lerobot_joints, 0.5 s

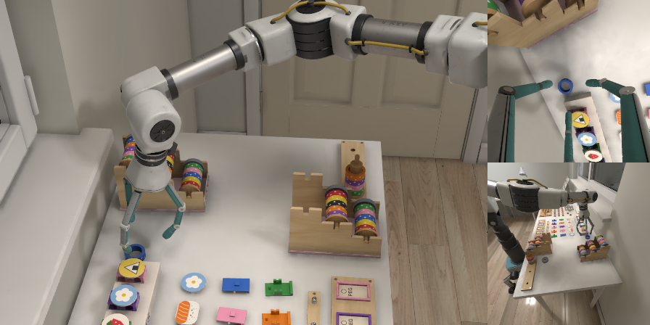R joints 83 47 -89 65 -100 72 85, 696 -332 72, 18 -4 -98, -42 90 -12, 82, tips 0 -45 200, 41 23 200, -44 25 200. Torso joints 325. Base. Camera 629 727 1115, -10 -76 -64, -99 15 -2
{"j1.pos": 83.0, "j2.pos": 46.6, "j3.pos": -89.4, "j4.pos": 65.3, "j5.pos": -99.9, "j6.pos": 71.7, "j7.pos": 85.0, "grip.pos": 47, "thumb_x.pos": 0.0, "thumb_y.pos": -45.1, "thumb_z.pos": 199.7, "index_x.pos": 41.1, "index_y.pos": 23.5, "index_z.pos": 199.7, "middle_x.pos": -43.6, "middle_y.pos": 25.0, "middle_z.pos": 200.0, "t1.pos": 324.9, "forward.pos": 0.0, "left.pos": 0.0, "turn_left.pos": 0.0}

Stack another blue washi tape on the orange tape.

{"j1.pos": 80.8, "j2.pos": 36.9, "j3.pos": -87.9, "j4.pos": 44.9, "j5.pos": -95.3, "j6.pos": 76.2, "j7.pos": 93.9, "grip.pos": 32, "thumb_x.pos": 0.0, "thumb_y.pos": -31.9, "thumb_z.pos": 198.7, "index_x.pos": 23.1, "index_y.pos": 13.7, "index_z.pos": 197.8, "middle_x.pos": -25.8, "middle_y.pos": 14.7, "middle_z.pos": 198.0, "t1.pos": 324.8, "forward.pos": -0.1, "left.pos": 0.0, "turn_left.pos": 0.0}
